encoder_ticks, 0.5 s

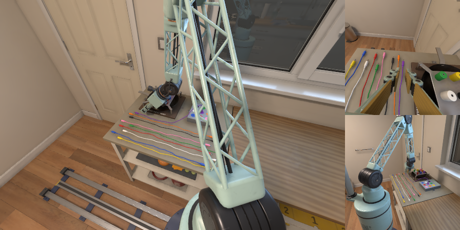R joints 18 43 128 121 35 12, 777 -73 880, 54 34 -77, 52 -85 0, 21. Torso joints 128. Base. Camera 48 166 1560, 60 -38 -71, -54 -84 0
2257,2541,3506,3421,2444,2182,21,128,0,0,2048

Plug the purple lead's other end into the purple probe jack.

2262,2620,3494,3493,2605,2081,21,128,0,0,2048
